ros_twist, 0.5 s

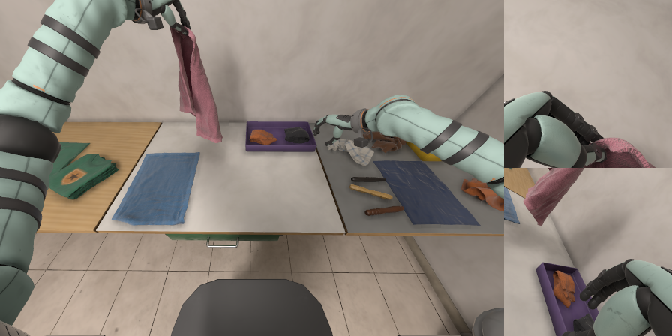R 551 -235 1085, 21 15 -97, 78 57 26, 37, tips 13 14 104, 18 64 105, 3 64 105. L 690 179 1347, 59 -26 -77, -70 31 -64, 0, tips 12 -32 105, 18 -45 106, 4 -45 106. Base. Head 0 45. Camera 106 -1 1438, 66 0 -75, 0 -100 0

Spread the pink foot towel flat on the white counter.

right_twist: {linear: {x: 0.002, y: 0.001, z: -0.001}, angular: {x: 0.00, y: 0.00, z: 0.00}}
right_gripper: {position: 0.037}
right_thumb: {thumb_x: 0.000, thumb_y: 0.000, thumb_z: 0.000}
right_index: {index_x: 0.000, index_y: 0.000, index_z: 0.000}
right_middle: {middle_x: 0.000, middle_y: 0.000, middle_z: 0.000}
left_twist: {linear: {x: 0.002, y: 0.001, z: -0.001}, angular: {x: 0.00, y: 0.00, z: 0.00}}
left_gripper: {position: 0.000}
left_thumb: {thumb_x: 0.000, thumb_y: 0.000, thumb_z: 0.000}
left_index: {index_x: 0.000, index_y: 0.000, index_z: 0.000}
left_middle: {middle_x: 0.000, middle_y: 0.000, middle_z: 0.000}
cmd_vel: {linear: {x: 0.000, y: -0.001}, angular: {z: 0.000}}
head: {pan: 0.00, tilt: 0.00}
